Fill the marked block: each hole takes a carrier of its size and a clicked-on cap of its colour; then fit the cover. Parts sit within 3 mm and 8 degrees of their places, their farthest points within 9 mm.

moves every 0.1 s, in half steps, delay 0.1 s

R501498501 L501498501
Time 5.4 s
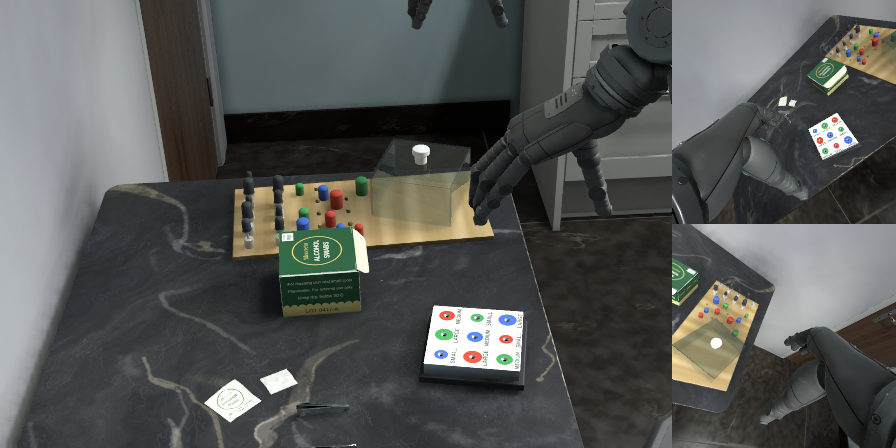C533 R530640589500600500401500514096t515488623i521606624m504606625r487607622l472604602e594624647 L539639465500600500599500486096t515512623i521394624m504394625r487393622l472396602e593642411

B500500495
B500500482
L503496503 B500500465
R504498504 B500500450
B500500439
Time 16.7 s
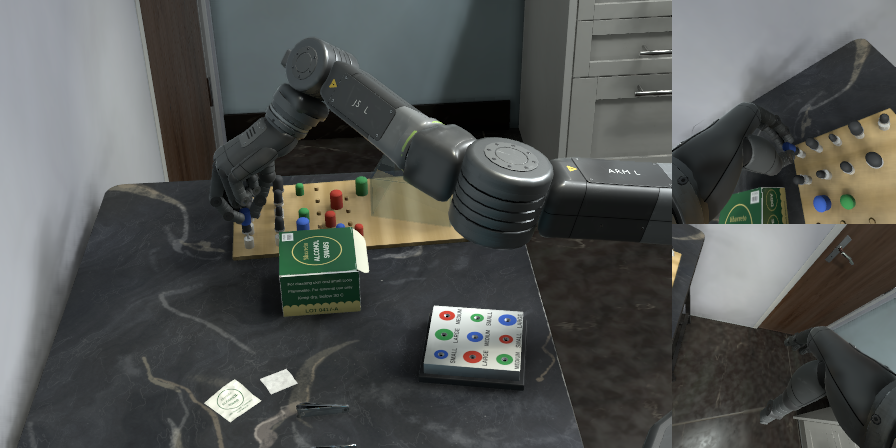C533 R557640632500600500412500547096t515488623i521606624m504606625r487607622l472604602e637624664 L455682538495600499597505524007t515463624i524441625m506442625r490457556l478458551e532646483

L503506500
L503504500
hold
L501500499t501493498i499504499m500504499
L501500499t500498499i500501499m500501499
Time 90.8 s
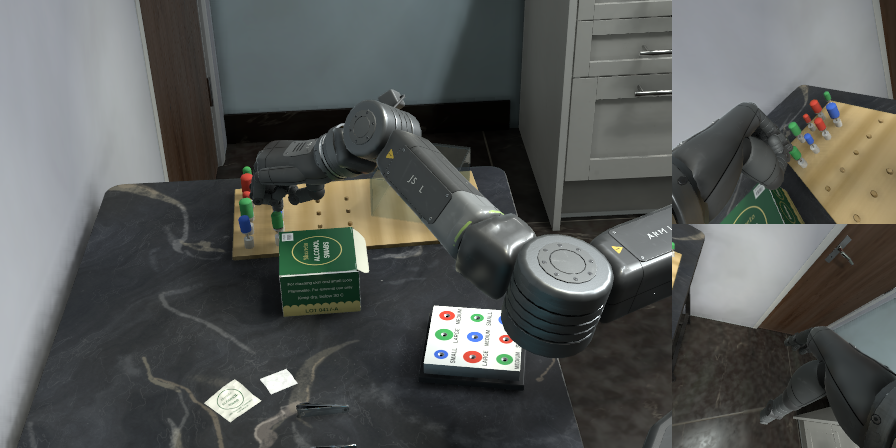C533 R557640632500600500412500547096t515488623i521606624m504606625r487607622l472604602e637624664 L466682538473594521588533466000t522456580i518452625m506456575r490460566l478461560e543659453

L503528500e499502501
L503540500
L501550499i500502499
L500550500
Li500504499
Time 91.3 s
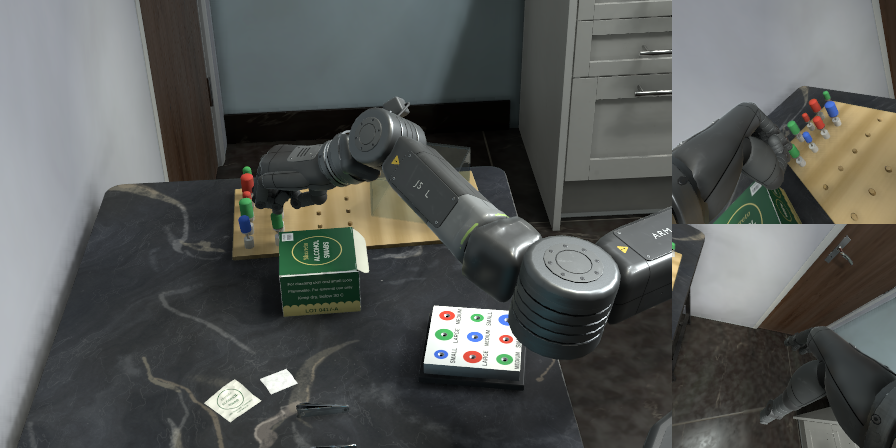C533 R558639632500600500412500547096t515488623i521606624m504606625r487607622l472604602e637624664 L467683538470593522587536466000t522456580i517449625m506456575r490460566l478461560e544659452

L497536500i500503499
L497522500i500504499
L497508500
L500492500i501504499
L503478503i501504499
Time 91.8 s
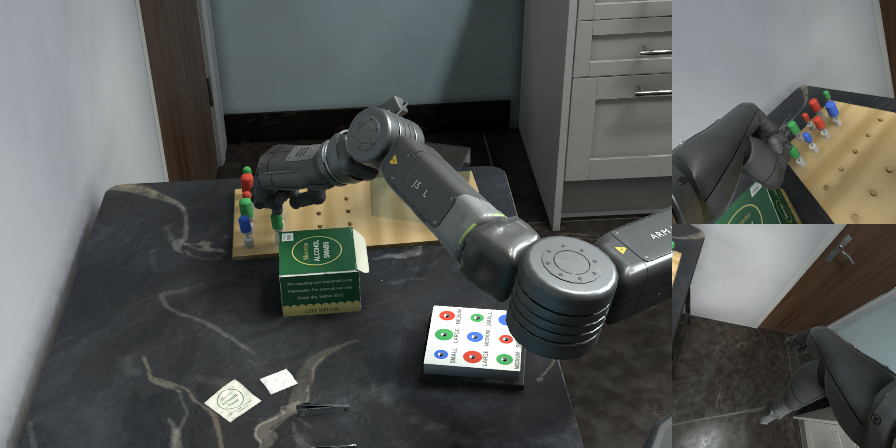C533 R557640632500600500412500547096t515488623i521606624m504606625r487607622l472604602e637625664 L466683538471593521588535466000t522456580i517451625m506456575r490460566l478461560e543659453

L504468507
L503470527i500501500
L501484545i499498501
L499504545
L499514531
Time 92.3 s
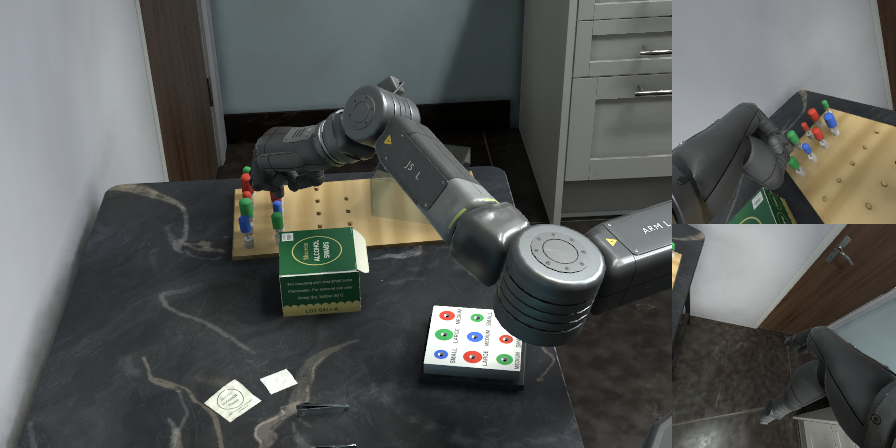C533 R558639632500600500412500547096t515488623i521606624m504606625r487607622l472604602e637624664 L466678543473594521588533466000t522456580i517453624m506456575r490460566l478461560e541657457

L501512513
hold
hold
hold
hold
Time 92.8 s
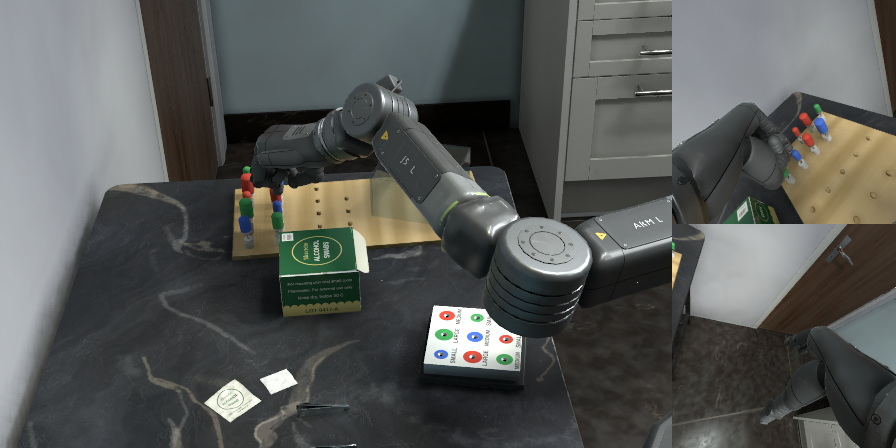C533 R558640632500600500412500547096t515488623i521606624m504606625r487607622l472604602e637624664 L466680547473594521588533466000t522456580i517452624m506456575r490460566l478461560e539657460

L501506499e500498500
L500514497e500498500
L500516497
L501514499
L503520500
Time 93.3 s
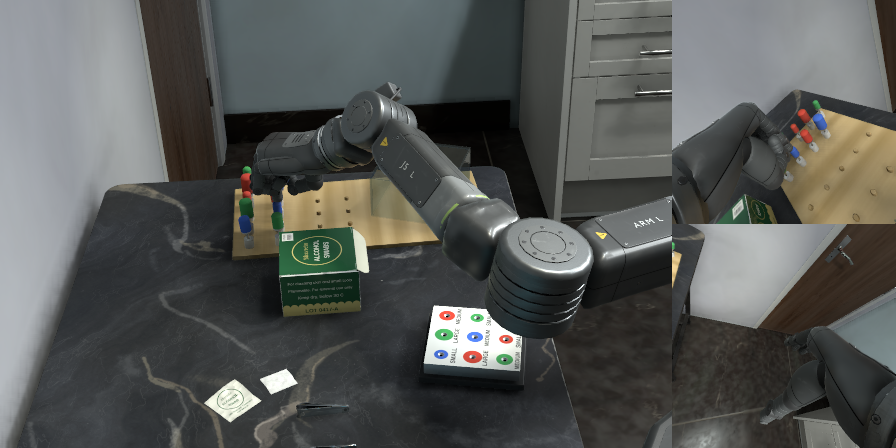C533 R557640632500600500412500547096t515488623i521606624m504606625r487607622l472604602e637624664 L466683546473594521588533466000t522456580i517452624m506456575r490460566l478461560e539657459

L503528500i500501500
L503540500
L501550501
L500550500
Li500502499
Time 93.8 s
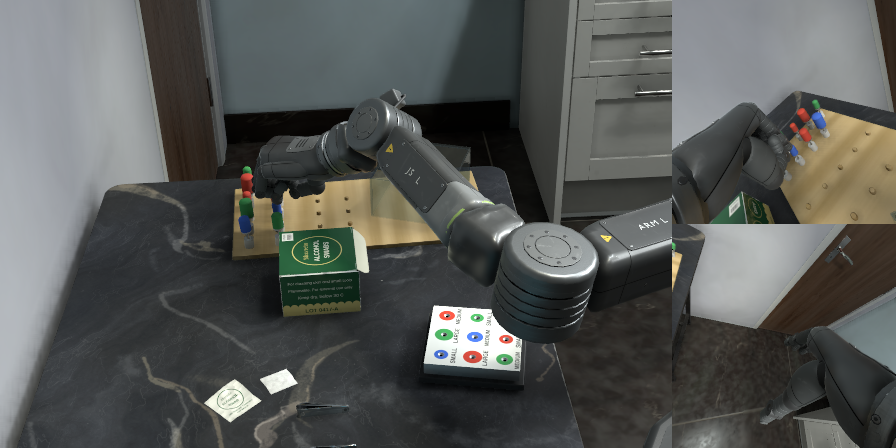C533 R558640632500600500412500547096t515488623i521606624m504606625r487607622l472604602e637624664 L466684546470593522587536467000t522456580i517450625m506456575r490460566l478461560e540658458

L500536500
L500522500i500503499
L500506500
L501492501
L503480503i500501500
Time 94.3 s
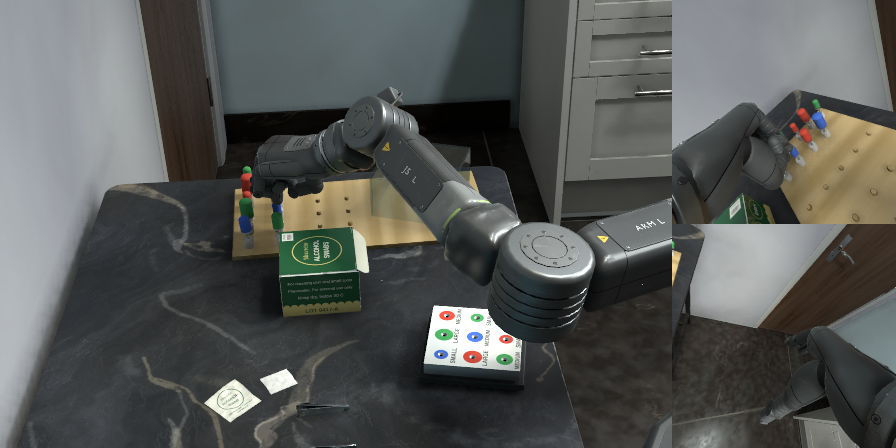C533 R557640632500600500412500547096t515488623i521606624m504606625r487607622l472604602e637625664 L465684546472594521588534466000t522456580i517453624m506456575r490460566l478461560e539659459

L504470510
L502466526
L499474542i500499500
L497490541e483488538
L498504530e489492527
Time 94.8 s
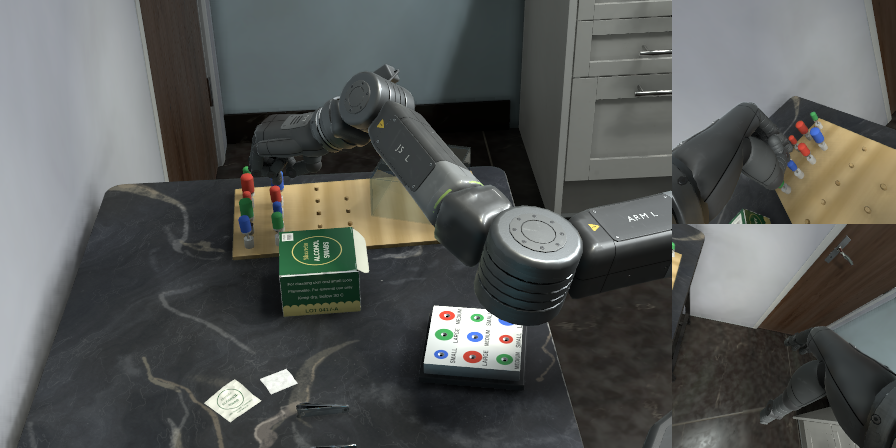C533 R558639632500600500412500547096t515488623i521606624m504606625r487607622l472604602e637624664 L465678552473594521588533466000t522456580i517453624m506456575r490460566l478461560e537656463

L500506514i500501500
L501504504
Li500501500
Li500499500
hold
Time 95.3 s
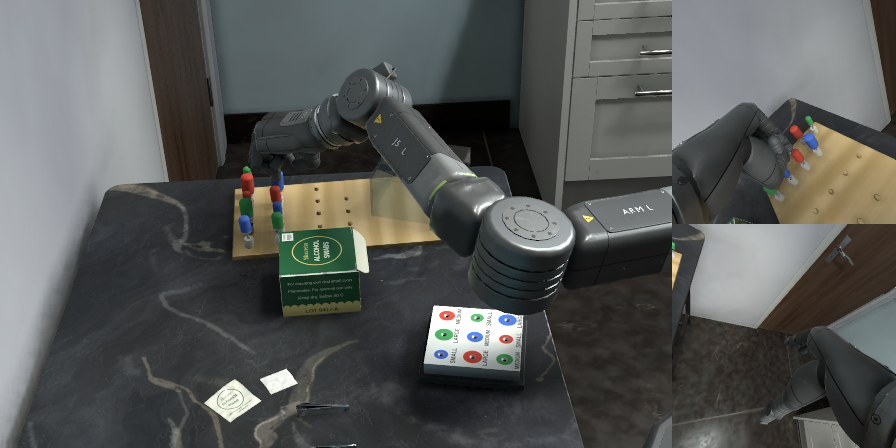C533 R558640632500600500412500547096t515488623i521606624m504606625r487607622l472604602e637624664 L465679555473594521588533466000t522456580i517453624m506456575r490460566l478461560e536655466

L503502500
L503508500
L501514499
L501516499
L501520499
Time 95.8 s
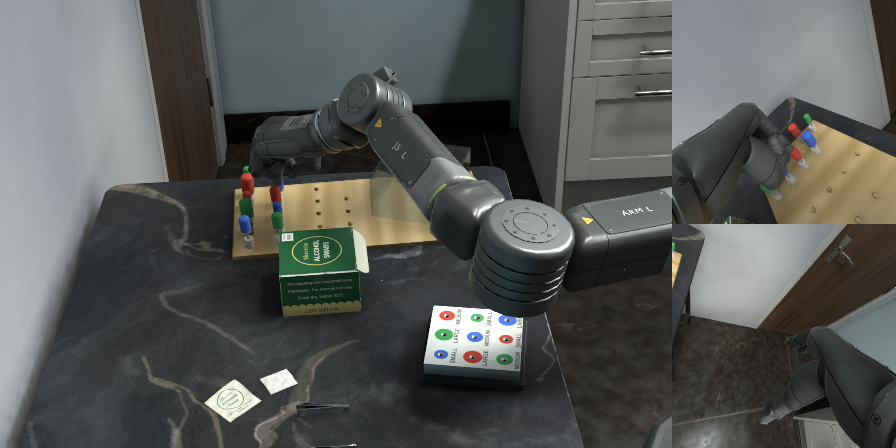C533 R558640632500600500412500547096t515488623i521606624m504606625r487607622l472604602e637624664 L465681555473594521588533466000t521456580i518454624m506456575r490460566l478461560e536656466

L503524500
L503534500
L501546499
L501550499i499498501
L500550500i499498501
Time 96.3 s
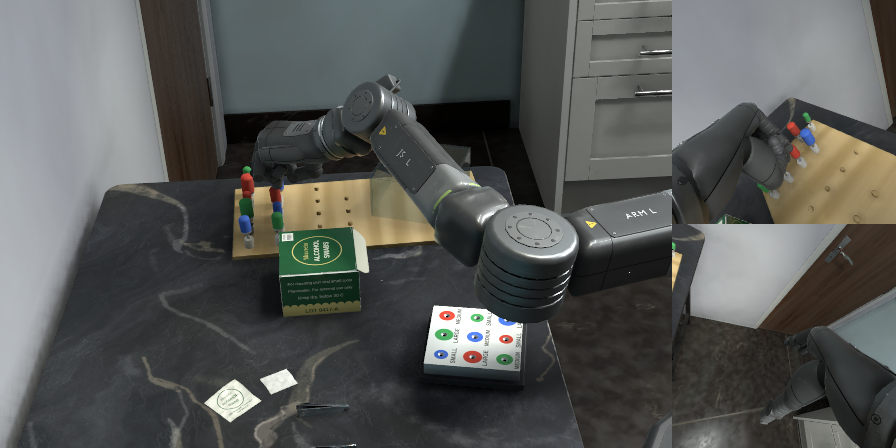C533 R558639632500600500412500547096t515488623i521606624m504606625r487607622l472604602e637624664 L465682555470593522587536467000t521456580i517453624m506456575r490460566l478461560e536657465

L499542499i499498501
L497528500i500501500
L499514499
L499498499i500502499
L501486501i500502499
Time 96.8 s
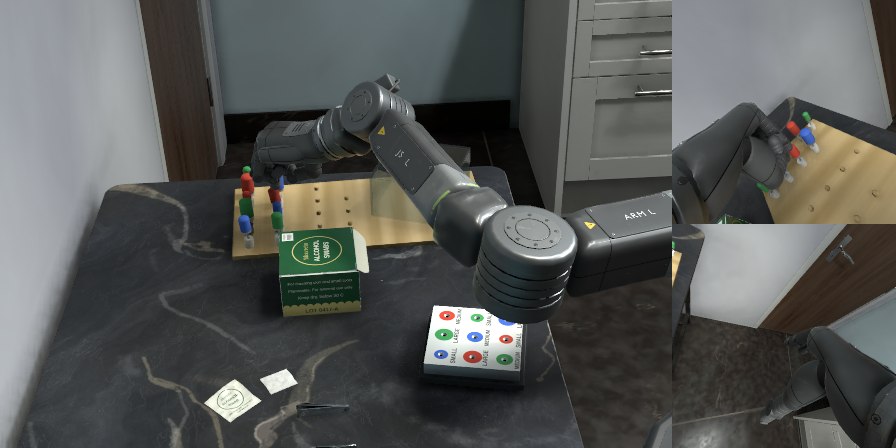C533 R557640632500600500412500547096t515488623i521606624m504606625r487607622l472604602e637624664 L465683555471593521588535466000t522456580i517451625m506456575r490460566l478461560e536658466

L503474506
L505466517i500501500e494480520
L506466536i500501500e489476535
L506482544i500500501
L504498540
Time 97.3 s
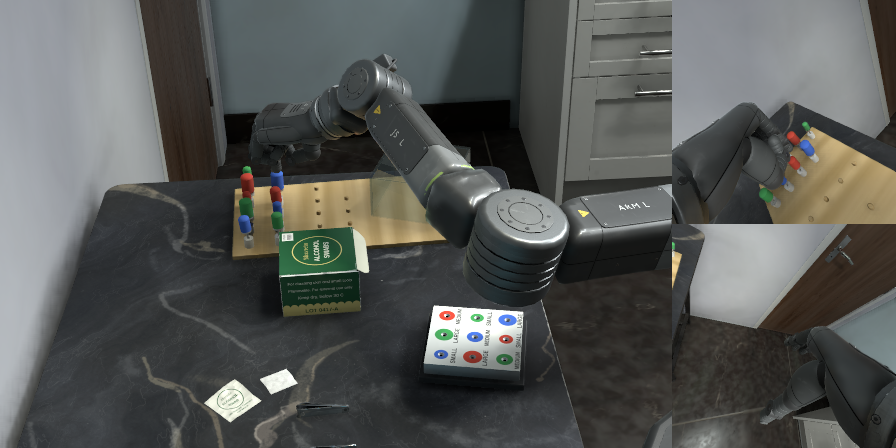C533 R558639632500600500412500547096t515488623i521606624m504606625r487607622l472604602e637624664 L465677559473594521588533466000t522456580i517453624m506456575r490460566l478461560e535654469

L504508521
L503506509
hold
hold
hold
L501506499
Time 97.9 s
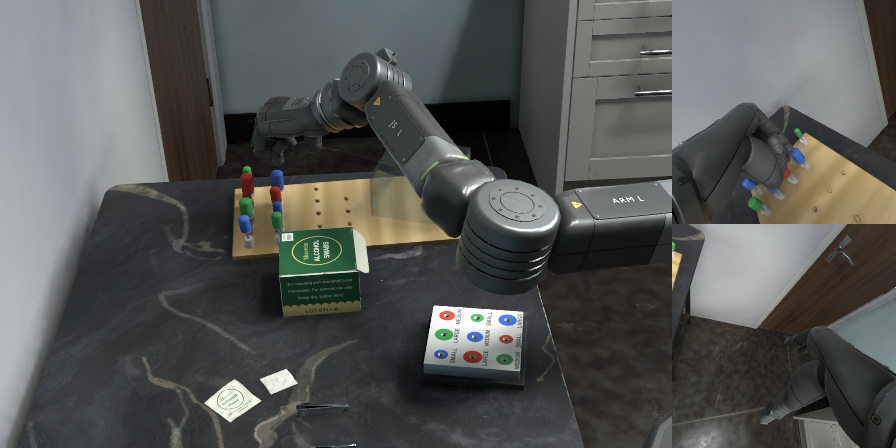C533 R558640632500600500412500547096t515488623i521606624m504606625r487607622l472604602e637624664 L465678563473594521588533466000t522456580i517453624m506456575r490460566l478461560e533654473

L500514497
L500518497
L501516499
L503520500
L503528500
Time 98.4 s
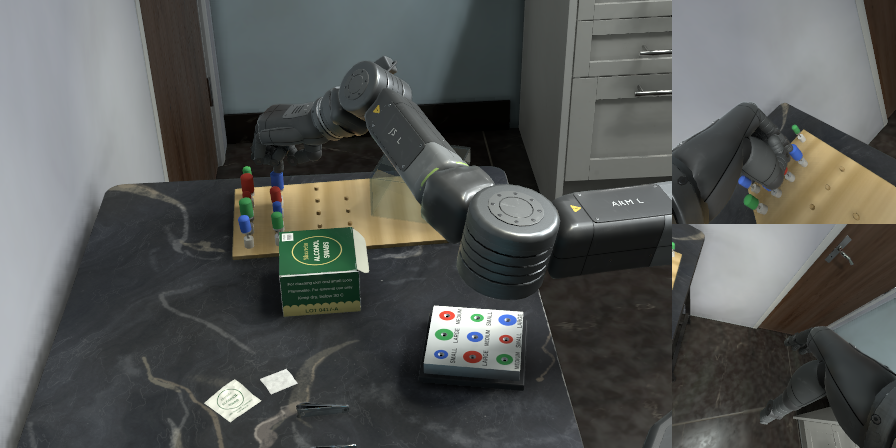C533 R558640632500600500412500547096t515488623i521606624m504606625r487607622l472604602e637624664 L465681563473594521588533466000t522456580i517453624m506456575r490460566l478461560e533655473

L500540500i500499500
L500550500
L499552499i500499500
L499548499
L499536499
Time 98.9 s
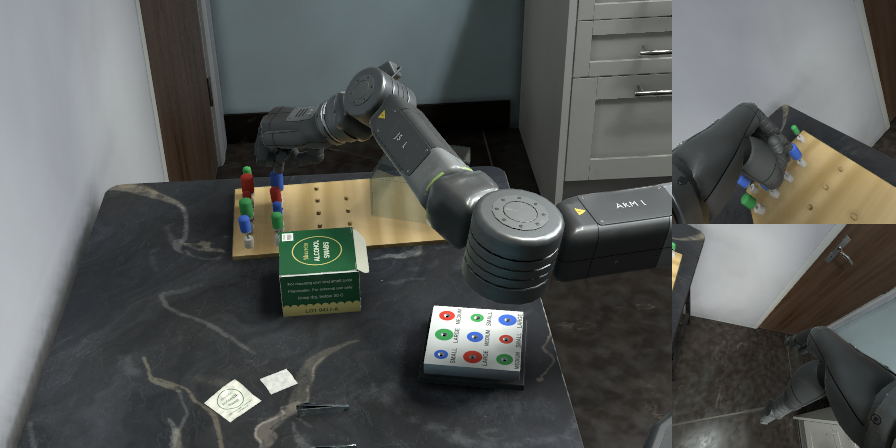C533 R558640632500600500412500547096t515488623i521606624m504606625r487607622l472604602e637624664 L465682563470593523587536467000t522456580i517451625m506456575r490460566l478461560e533657472

L499522499
L500506497
L500492497e500486506
L500476497
L494464497i499499500
